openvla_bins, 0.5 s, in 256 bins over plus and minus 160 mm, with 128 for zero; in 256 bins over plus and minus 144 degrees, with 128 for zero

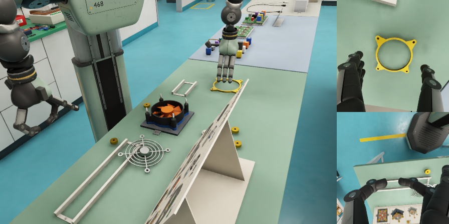R -337 43 735, 7 83 55, 48 -51 71, 22, tips 0 -21 129, 23 102 129, 0 19 131, -23 101 131. L 251 -173 1153, 6 84 54, 33 -52 79, 126, tips 0 76 145, 23 -74 147, 0 -74 147, -23 -74 146. Base. Camera 573, -8 -84 -54

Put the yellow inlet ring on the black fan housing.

128 128 128 128 128 128 45 128 128 128 128 128 128 128 128 128 128 128 128 130 135 133 128 128 128 255 128 128 128 128 128 128 128 128 128 128 128 128 128 128 128
